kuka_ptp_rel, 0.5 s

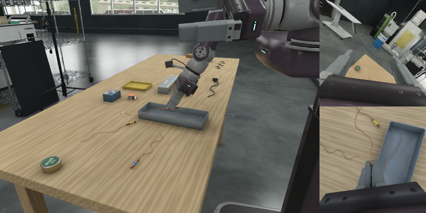R joints -38 25 77 56 59 -13 142, 443 58 89, 48 14 -86, 27 -96 0, 7. L joints 66 -7 52 125 -60 -81 -147, 362 401 414, 99 12 -7, 14 -90 41, 94. Torso joints 871. Base. Camera 315 827 431, 20 -89 -41, -98 -21 -2

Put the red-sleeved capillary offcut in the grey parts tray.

R: PTP_REL {A1 -7.42, A2 -8.85, A3 7.17, A4 10.48, A5 15.79, A6 -10.37, A7 14.09}
R: GRIP(0.0)
L: PTP_REL {A1 -0.05, A2 0.03, A3 0.00, A4 -0.03, A5 0.04, A6 0.02, A7 0.00}
